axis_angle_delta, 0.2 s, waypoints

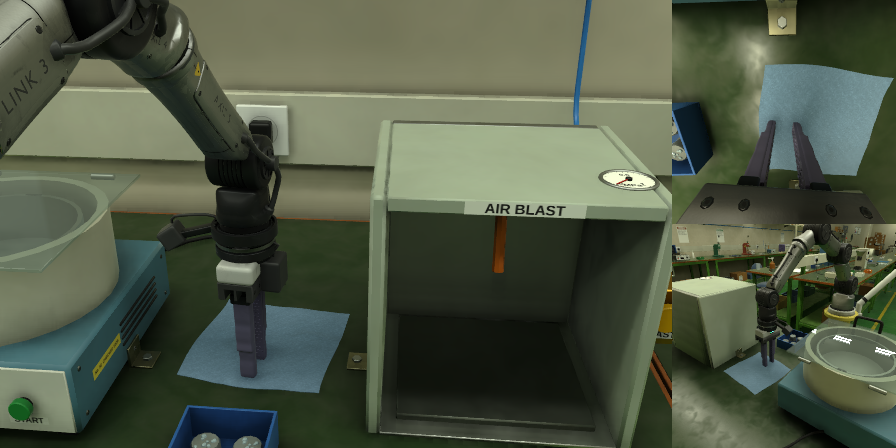R 299 -419 15, 0 0 -100, 62 -79 0, 24. Camera -261 -85 478, 70 -58 -41, -63 -77 0

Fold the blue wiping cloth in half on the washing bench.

position: 1.0 -1.0 1.7
